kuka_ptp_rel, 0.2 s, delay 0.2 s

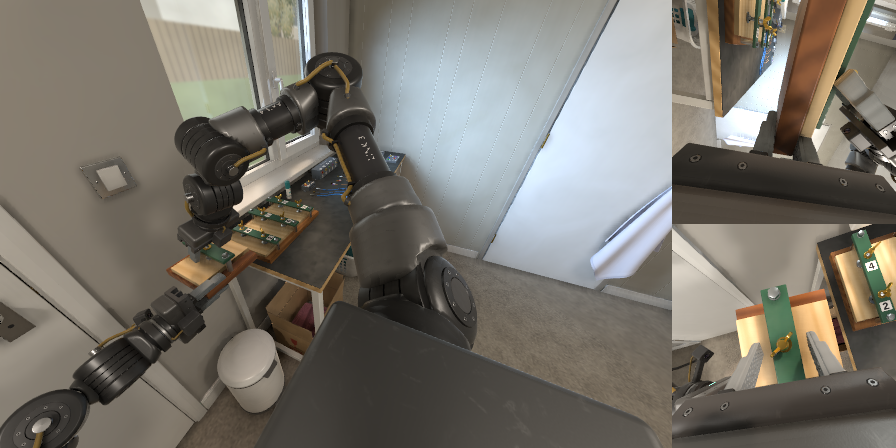R joints -46 135 53 126 -63 -9 -11, 537 -321 221, 51 -3 -86, -6 -100 0, 58. L joints 48 -7 -54 77 -39 6 -51, 478 -283 166, -6 -100 -1, -1 -1 100, 20. Torso joints 721. Camera 88 -81 583, 34 -74 -58, -91 -42 0

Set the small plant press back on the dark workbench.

R: PTP_REL {A1 -1.04, A2 -0.13, A3 -0.83, A4 2.66, A5 0.11, A6 -7.03, A7 2.32}
L: PTP_REL {A1 -0.02, A2 0.02, A3 0.01, A4 0.06, A5 0.00, A6 -0.02, A7 0.01}
L: GRIP(0.1)
